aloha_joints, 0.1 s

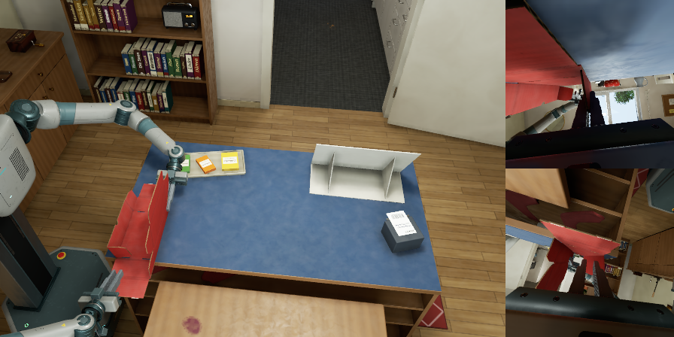R joints 56 64 -80 96 -27 52 -109, 538 -222 51, 2 94 -34, -99 -3 -14, 16. L joints 57 45 -74 81 -33 51 -90, 640 103 54, 2 -96 -28, 100 3 -4, 3. Torso joints 726. Base. Camera 1116 -956 1429, -7 69 -72, 99 11 1
[0.990, 0.779, -1.299, 1.420, -0.581, 0.895, -1.573, 0.03, 0.972, 1.118, -1.405, 1.669, -0.479, 0.909, -1.898, 0.13, 0.726, 0.000, 0.000, 0.000]

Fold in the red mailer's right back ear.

[0.988, 0.779, -1.298, 1.422, -0.583, 0.891, -1.577, 0.05, 1.040, 1.004, -1.408, 1.442, -0.474, 1.054, -1.829, 0.08, 0.726, 0.000, 0.000, 0.000]
